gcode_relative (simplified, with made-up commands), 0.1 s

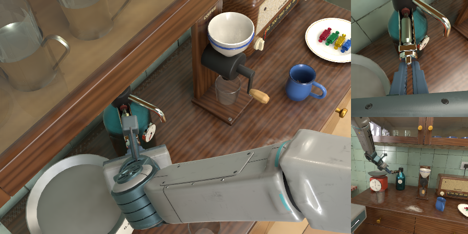R 173 546 1084, 40 58 -71, 82 -57 0, 8. Camera -23 233 1742, 39 39 -84, 63 -78 -7

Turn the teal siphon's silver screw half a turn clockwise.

G91 G1 X0.1 Y0.0 Z0.2 A1.9 B3.1 C0.2 S0.0
